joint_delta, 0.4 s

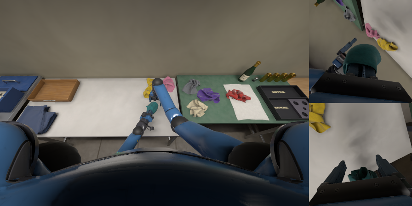R joints -22 29 67 5 -101 -132, 547 -10 180, -10 4 -99, -42 -91 0, 90. L joints -27 -18 94 -158 -6 -163, 478 19 200, 89 -42 -15, 25 75 -62, 16. Torso joints 841. Base. Head 0 60. Camera 97 0 950, 50 0 -87, 0 -100 0

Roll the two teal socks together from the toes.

L499502497504499496504 B500500500
